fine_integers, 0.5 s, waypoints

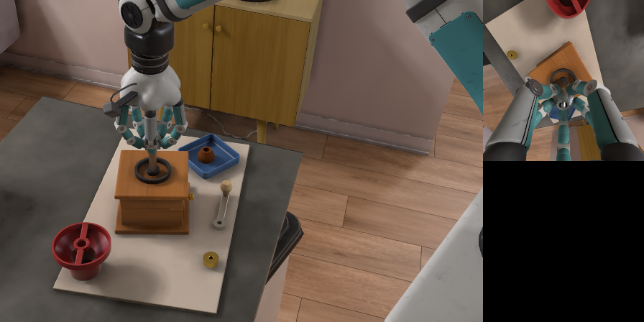R 684 51 182, 0 0 -100, 69 -73 0, 30, tips 0 -22 147, 21 -7 146, 14 18 146, -14 19 147, -22 -7 147. Camera 68 660 868, 43 -63 -65, -78 -62 7
68364,5098,18246,-29163,-11590,-8,2968,0,-2179,14661,2088,-699,14579,1353,1826,14640,-1406,1944,14668,-2180,-665,14653

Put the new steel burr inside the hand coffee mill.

68355,5033,14912,-29207,-11465,-33,1497,0,-449,13734,242,-150,13530,-432,109,13239,95,-59,13270,32,169,13351
